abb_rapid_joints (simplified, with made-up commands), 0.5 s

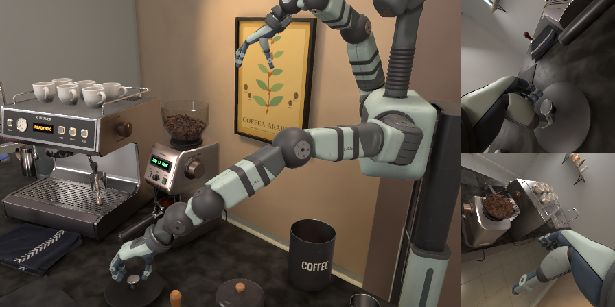R joints 161 -16 56 52 77 -52 -26, 466 53 476, 0 0 -100, 100 0 0, 81, tips 13 -10 103, 18 89 104, 3 90 105, -11 90 102. L joints 101 33 -18 41 -28 -12 -3, 652 530 47, 13 1 -99, -98 -17 -13, 39, tips 12 -14 104, 18 -65 106, 4 -67 105, -10 -65 102. Torso joints 799. Camera 270 1164 613, 22 -91 -35, -97 -24 1
T_ROB_R: MoveAbsJ [160.9,-16.2,56.0,52.3,76.6,-51.8,-25.5], v10, fine, tool0;
T_ROB_R: g_MoveTo 80.6;
T_ROB_R: Set_thumb [12.5,-10.3,103.3];
T_ROB_R: Set_index [17.8,89.0,104.3];
T_ROB_R: Set_middle [3.3,89.6,105.3];
T_ROB_R: Set_ring [-10.6,89.9,102.2];
T_ROB_L: MoveAbsJ [101.1,32.6,-18.4,41.2,-27.6,-11.9,-2.8], v10, fine, tool0;
T_ROB_L: g_MoveTo 39.0;
T_ROB_L: Set_thumb [12.4,-14.3,104.5];
T_ROB_L: Set_index [17.9,-65.2,105.6];
T_ROB_L: Set_middle [3.6,-66.6,105.3];
T_ROB_L: Set_ring [-10.2,-65.4,102.0];
Set_torso [799.0];

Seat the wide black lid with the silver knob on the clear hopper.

T_ROB_L: MoveAbsJ [99.1,32.9,-17.4,39.6,-27.5,-11.7,-2.7], v20, fine, tool0;
T_ROB_L: g_MoveTo 36.0;
T_ROB_L: Set_thumb [12.4,-16.4,104.3];
T_ROB_L: Set_index [17.9,-61.7,105.5];
T_ROB_L: Set_middle [3.6,-62.7,105.3];
T_ROB_L: Set_ring [-10.2,-62.8,102.0];
